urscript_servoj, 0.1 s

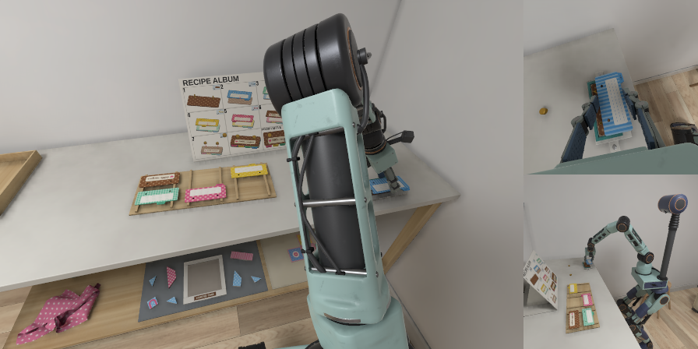R joints -16 37 -48 106 -7 30 68, 495 -325 63, 7 -57 -82, -99 -12 0, 55. Torso joints 237. Base. Camera 3 127 579, 73 -7 -68, -10 -99 0
servoj([-0.2780, 0.6518, -0.8344, 1.8463, -0.1294, 0.5157, 1.1867])
rq_move(154)
set_torso([0.237])
set_base([0.000, 0.000, 0.0000])

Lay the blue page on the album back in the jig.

servoj([-0.2763, 0.6550, -0.8317, 1.8393, -0.1276, 0.5196, 1.1869])
rq_move(164)
